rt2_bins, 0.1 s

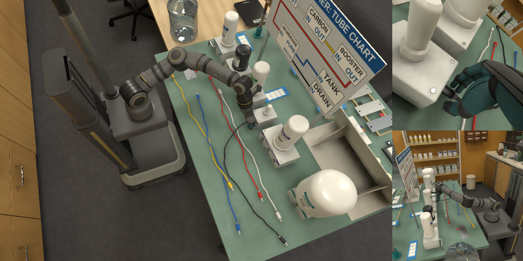R 526 -284 45, 14 14 -98, -7 -99 -15, 25, tips 13 21 104, 20 58 105, 6 58 105. Base. Camera 126 -673 1043, 14 39 -91, 94 -34 0

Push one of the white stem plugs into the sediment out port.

0 127 128 131 128 128 128 179 128 128 128 128 128 128 128 128 128 128 128 128
